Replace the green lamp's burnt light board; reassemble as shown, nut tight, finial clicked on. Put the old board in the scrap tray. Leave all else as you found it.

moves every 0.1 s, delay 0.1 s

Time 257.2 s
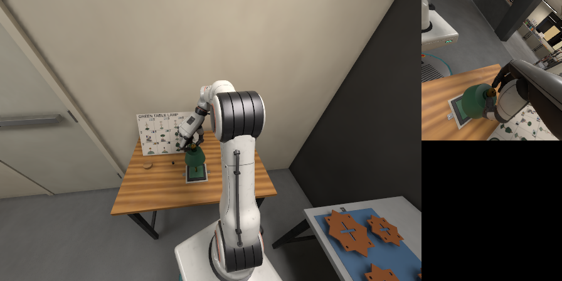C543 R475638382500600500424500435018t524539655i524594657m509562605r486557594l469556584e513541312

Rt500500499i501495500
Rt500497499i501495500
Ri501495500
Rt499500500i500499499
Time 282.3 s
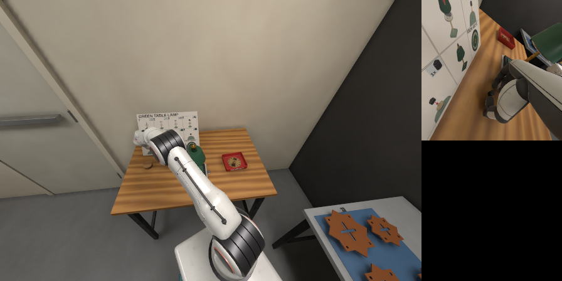C543 R435698402500600500600500495015t524541655i524593656m509562605r486557594l470555585e464585333

Rt500506500i500496501
hold
Ri500496501
Ri501495500
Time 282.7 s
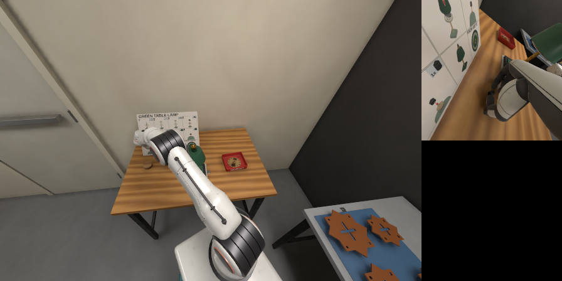C543 R435698402500600500600500495009t524546655i525590656m509562605r486557594l470555585e464585333

Rt500501500
Rt500502500i501495500
Rt500503500i500496501
Rt500503500i500496501
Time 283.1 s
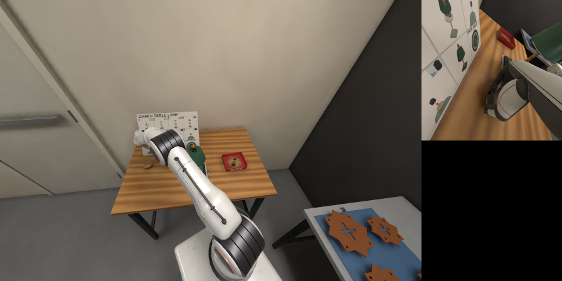C543 R435698402500600500600500495005t524547655i526586656m509562605r486557594l470555585e464585333

Rt500503500i500496501
Rt500501499i500498499r500500499l500500499
Rt501505497i501495497m500500496r500500496l500500497
Rt501510495i501491495l501500496
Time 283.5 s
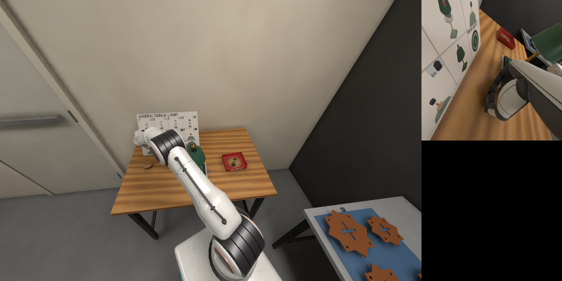C543 R435698402500600500600500495002t524549655i526583657m509562605r486557594l470555585e464585333

Rt501510495m500500495r500500496l501501496
Rt501511495i502490496m500500495r500500496l501501496
Rr500500496l501501496
Rm500500496r500500496
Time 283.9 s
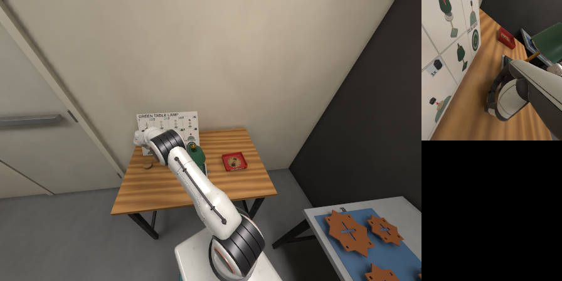C543 R434698402500600500600500495000t524551654i526582655m509562599r486557589l470556580e464586333

Rm500500496r500501496l500501497
Rm500500496r499501496l500500497
Rm500500496r499501496l500501497
R501496500m500501496r499501497l500501497
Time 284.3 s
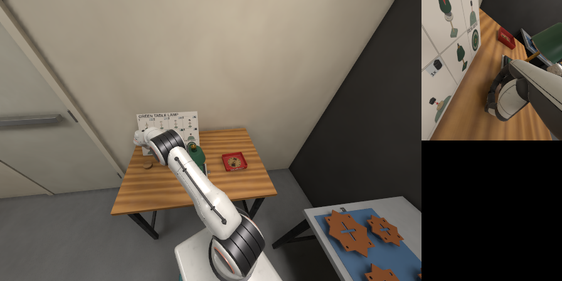C543 R435698402500600500600500495000t524551654i526582656m509562594r486557584l470557576e464585333

R501492500
R501488500t502510496i501490495m500502498r500502498l500501498
R501483499
R501470499
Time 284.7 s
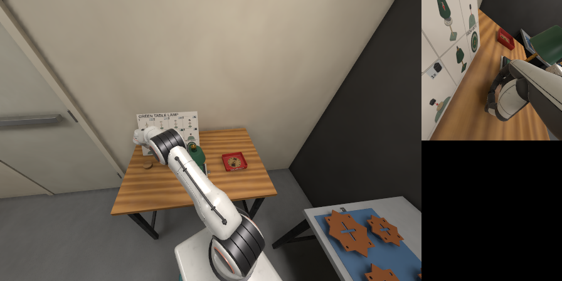C543 R435696402500600500600500495000t524551654i526582656m509563590r486558581l469559573e464584333

R502457499m500500499r499502499
R504449499
R506447498
R508446497
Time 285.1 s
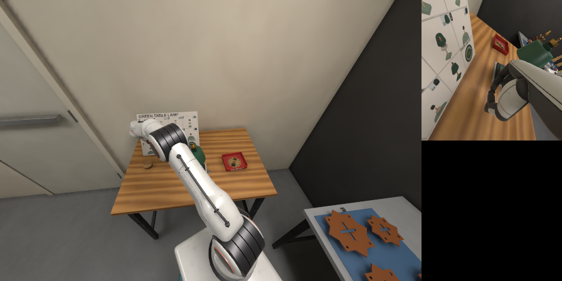C543 R435679402499600500600501496001t525551654i526582656m509564589r486560580l469559572e468575329

R510445495
R514447493
R517449492
R521450491
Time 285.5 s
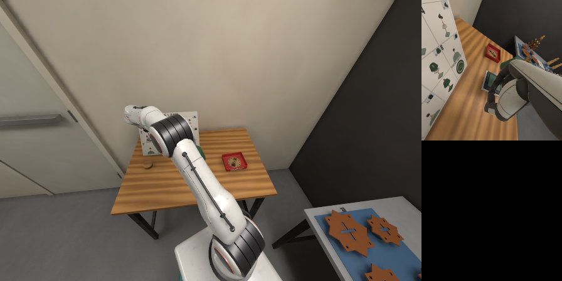C543 R439656400499600500600501496001t525551654i526582656m509564589r485561579l469559572e474563323

R525451489
R529455486
R534459484
R539466482
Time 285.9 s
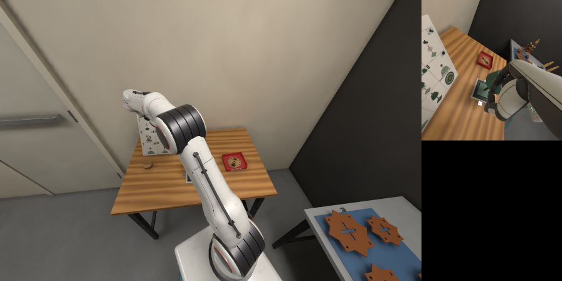C543 R449635395499600500600501495001t525551654i526582656m509564589r485561579l469559572e483551315

R543474479
R546485478
R546497479
R534509484
